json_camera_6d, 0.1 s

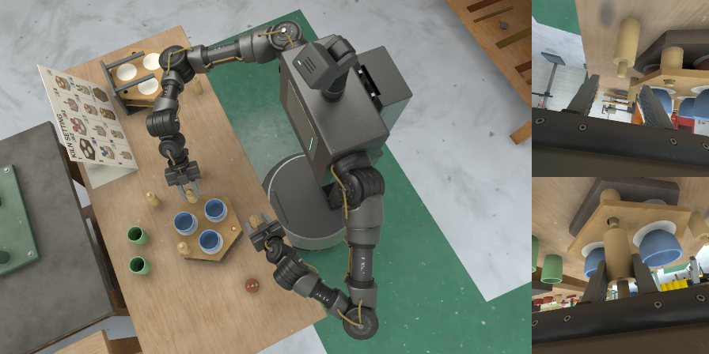R -263 66 1408, 18 82 55, 96 -27 7, 33. L -32 156 1411, -38 -41 83, -86 49 -16, 58. Base. Camera 1495, -2 -33 -94
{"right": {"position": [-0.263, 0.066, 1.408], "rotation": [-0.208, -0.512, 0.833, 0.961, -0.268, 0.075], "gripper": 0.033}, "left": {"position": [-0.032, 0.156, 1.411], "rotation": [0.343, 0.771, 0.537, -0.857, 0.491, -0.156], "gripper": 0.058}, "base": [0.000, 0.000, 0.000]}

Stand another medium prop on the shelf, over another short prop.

{"right": {"position": [-0.262, 0.067, 1.413], "rotation": [-0.206, -0.512, 0.834, 0.961, -0.265, 0.075], "gripper": 0.023}, "left": {"position": [-0.033, 0.156, 1.420], "rotation": [0.343, 0.771, 0.537, -0.857, 0.491, -0.156], "gripper": 0.058}, "base": [0.000, 0.000, 0.000]}
